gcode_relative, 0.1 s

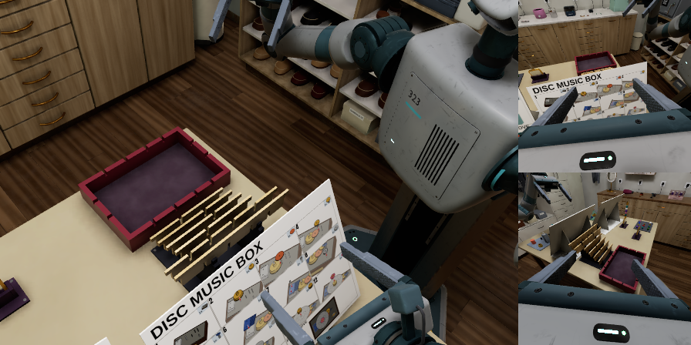R 347 -383 322, 64 64 -42, 65 -75 -13, 128. L 518 172 321, 1 -86 -51, -99 -8 11, 128. Camera 759 383 906, -35 -54 -77, -88 47 7

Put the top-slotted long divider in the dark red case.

T1 G91 G1 X2.2 Y2.2 Z0.0 A0.9 B0.1 C0.3 S128.0
T2 G91 G1 X0.4 Y-0.1 Z0.2
